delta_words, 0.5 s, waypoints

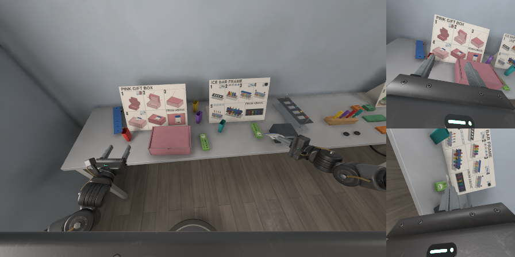R 467 600 427, -40 40 83, -1 -90 43, 0. L -337 539 331, 0 15 99, 100 0 0, 72. Base. Head 0 50. Camera 1619, 0 77 64, 100 0 0

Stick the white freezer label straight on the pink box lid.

R left 205 up 11 away 7 tipaway 3 close 1 L right 0 B500500500 E499500
